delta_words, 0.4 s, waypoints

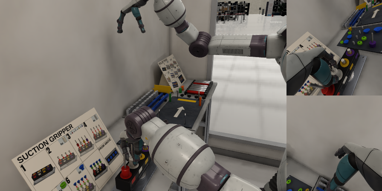R -70 88 1226, 0 100 0, -91 0 42, 119, tips 21 -14 152, 30 130 154, 6 130 155. L -65 556 733, 0 100 -1, 54 -1 -84, 21, tips 20 -37 153, 35 -79 155, 8 -78 154. Base. Camera 670, -1 36 93, 100 4 0

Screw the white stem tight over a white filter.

R right 0 L right 0 tipaway 1 cw 35 tipright 1 close 13t500500500i500500500m500500500 B500500500
